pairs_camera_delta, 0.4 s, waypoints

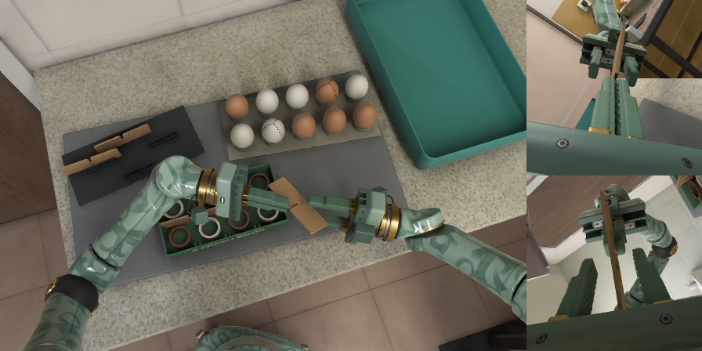R 91 62 871, -98 -18 2, -10 65 76, 38. L 34 52 872, 97 22 -7, -9 65 76, 2. Base. Camera 1044, 0 -33 -94

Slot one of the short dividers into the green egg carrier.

R: position x=+0 y=+1 z=+0 grip=-38 | L: grip=-2 | base forward=+0 left=+0 turn_left=+0.0
